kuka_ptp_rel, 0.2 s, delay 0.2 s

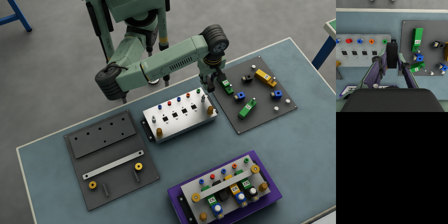R joints 42 109 -60 117 -59 105 84, 560 136 137, 0 1 -100, -1 100 1, 25. Torso joints 574. Base. Camera 1079 -246 1149, -41 17 -90, 41 91 -2

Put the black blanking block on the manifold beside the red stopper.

PTP_REL {A1 8.54, A2 -0.61, A3 -2.07, A4 0.83, A5 -1.51, A6 -1.59, A7 -8.88}
GRIP(0.0)
SET_torso({t1 1.3})
